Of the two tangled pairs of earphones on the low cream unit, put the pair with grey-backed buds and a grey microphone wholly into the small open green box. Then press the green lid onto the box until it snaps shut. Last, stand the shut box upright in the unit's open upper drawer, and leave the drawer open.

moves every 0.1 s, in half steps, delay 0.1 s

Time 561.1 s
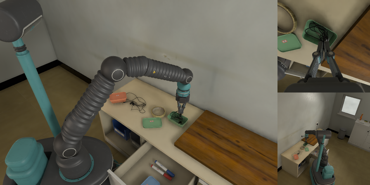C538 R554699459500600500598500480002e472605422

hold
hold
hold
hold
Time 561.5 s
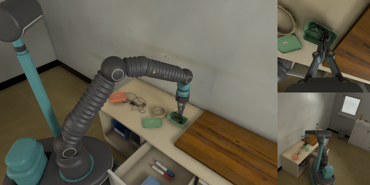C538 R554699459500600500598500478002e472605422

hold
R500506497500510500500
R498512496500520500500
R499518494500528500500
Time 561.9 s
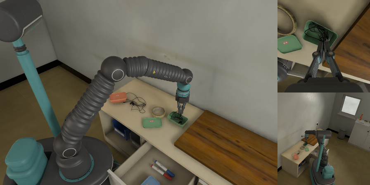C538 R554699459500600500597500475002e472605422

R499520494500532500500
R499522492500536500500
R498522493500536500500
R498520496500534500500
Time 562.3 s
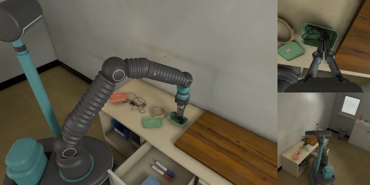C538 R553703458500600500589500454002e473605422

R497520498500530500500
R497522498500528500500
R497522500500526500500
R496522502500524500500
